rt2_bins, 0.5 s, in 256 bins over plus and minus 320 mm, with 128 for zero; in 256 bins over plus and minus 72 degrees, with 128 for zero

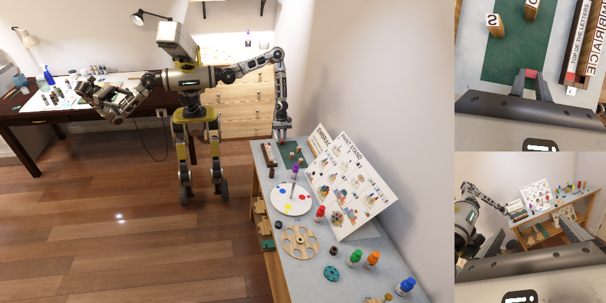R 317 -305 414, 31 93 -19, 95 -32 -3, 110. L 260 529 34, 46 0 -89, -1 -100 0, 21. Base. Camera 1423 77 983, -76 7 -65, 11 99 -2

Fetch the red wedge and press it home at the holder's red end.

0 128 128 128 128 128 128 0 129 110 147 128 128 128 254 128 128 128
